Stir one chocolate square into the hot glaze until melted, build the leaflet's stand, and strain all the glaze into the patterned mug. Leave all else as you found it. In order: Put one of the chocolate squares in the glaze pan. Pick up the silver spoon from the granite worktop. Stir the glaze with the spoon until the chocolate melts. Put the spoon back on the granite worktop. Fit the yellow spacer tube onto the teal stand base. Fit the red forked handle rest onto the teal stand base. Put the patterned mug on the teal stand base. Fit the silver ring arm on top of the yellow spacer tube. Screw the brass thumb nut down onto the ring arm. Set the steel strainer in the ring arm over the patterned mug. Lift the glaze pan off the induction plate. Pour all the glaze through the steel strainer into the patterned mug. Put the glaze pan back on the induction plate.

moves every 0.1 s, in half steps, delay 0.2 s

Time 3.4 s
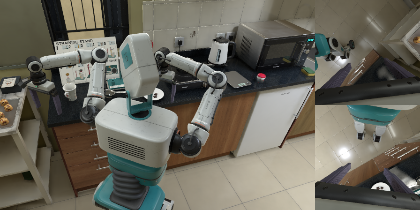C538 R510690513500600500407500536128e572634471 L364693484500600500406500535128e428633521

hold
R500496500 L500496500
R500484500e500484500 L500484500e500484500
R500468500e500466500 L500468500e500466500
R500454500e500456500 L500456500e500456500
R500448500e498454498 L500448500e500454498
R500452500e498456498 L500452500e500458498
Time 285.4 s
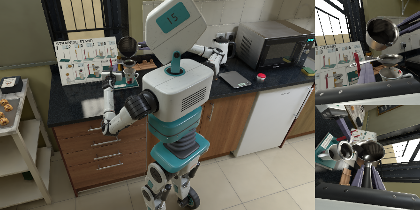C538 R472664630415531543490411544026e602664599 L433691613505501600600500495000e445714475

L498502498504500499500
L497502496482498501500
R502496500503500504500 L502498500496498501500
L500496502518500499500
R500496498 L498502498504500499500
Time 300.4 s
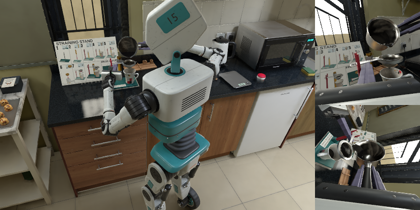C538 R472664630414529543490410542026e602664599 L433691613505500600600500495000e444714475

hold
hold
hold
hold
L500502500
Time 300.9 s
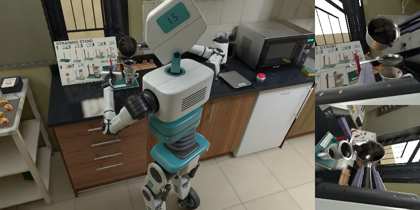C538 R472664630414529543490410542026e602664599 L433691613504501600600500496000e445714476

hold
hold
hold
hold
hold
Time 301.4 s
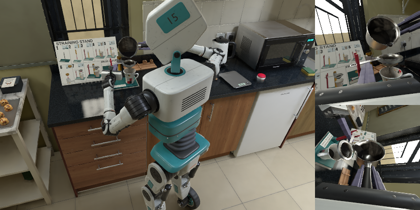C538 R472664630414529543490410542026e602664599 L433692613504501600600500496000e445714476

hold
hold
hold
hold
hold
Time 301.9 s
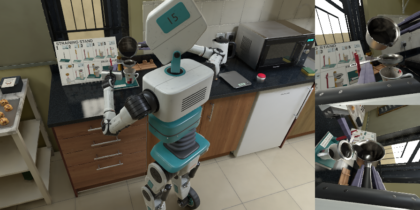C538 R472664630414529543490410542026e602664599 L433691613504501600600500496000e445714476

hold
hold
hold
hold
hold
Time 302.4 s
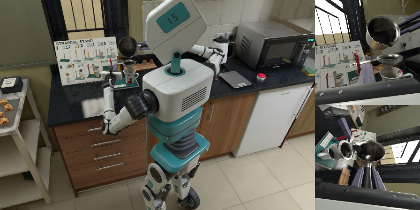C538 R472664630414529543490410542026e602664599 L433691613504501600600500496000e445714476

hold
hold
hold
hold
hold
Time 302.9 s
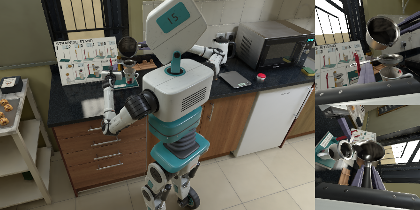C538 R472664630414529543490410542026e602664599 L433691613504501600600500496000e445714476

hold
hold
R500496500503498504500
hold
R502498500500500502500
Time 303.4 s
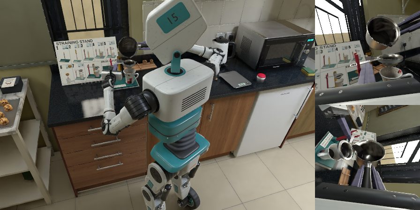C538 R472664630414529543490410542026e602664599 L433691613504501600600500496000e445714476

R500496498
hold
hold
hold
hold
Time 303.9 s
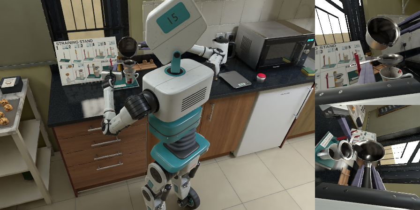C538 R472664630414529542490409541026e602664599 L433691613504501600600500496000e445714476

hold
hold
hold
hold
hold
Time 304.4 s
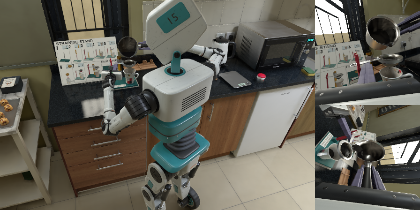C538 R472664630414529542490409541026e602664599 L433691613504501600600500496000e445714476

hold
hold
hold
hold
hold
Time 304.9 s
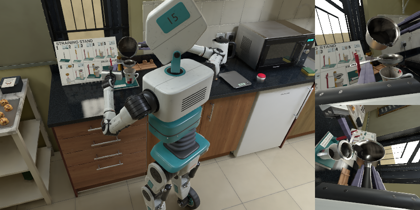C538 R472664630414529542490409541026e602664599 L433691613504501600600500496000e445714476

hold
hold
hold
hold
R500496500503498504500
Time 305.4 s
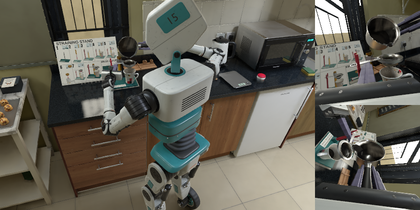C538 R472664630414529542490409541026e602664599 L433691613504501600600500496000e445714476

hold
hold
hold
R502496498
hold
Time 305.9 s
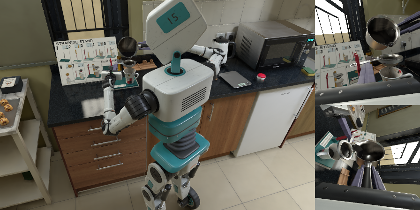C538 R472664630414528542490409540026e603664599 L433691613504501600600500496000e445714476

hold
hold
hold
hold
hold
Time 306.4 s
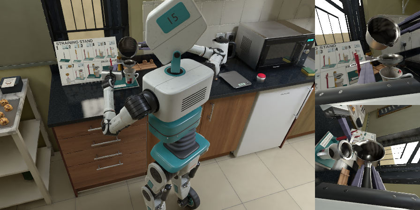C538 R472664630414528542490409540026e603664598 L433691613504501600600500496000e445714476

hold
hold
hold
hold
hold
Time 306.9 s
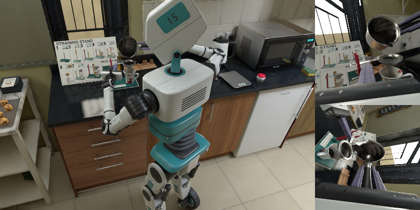C538 R472664630414528542490409540026e603664598 L433691613504501600600500496000e445714476

hold
hold
hold
L502496498
L502494498
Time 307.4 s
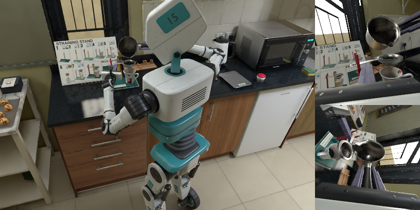C538 R472664630414528542490409540026e603664598 L433691613504501600600500496000e445714476

L500494500
hold
hold
hold
hold
